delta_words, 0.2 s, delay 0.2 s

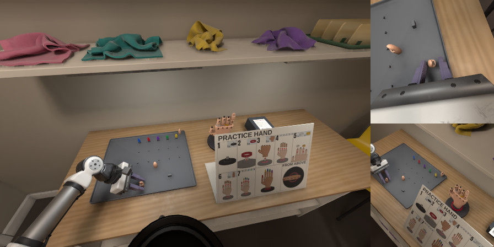R -197 602 262, 60 80 8, 13 0 -99, 30. Base. Camera 629, 0 67 74, 100 0 0

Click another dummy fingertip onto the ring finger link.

R right 0 tipaway 0 close 30 B500500500
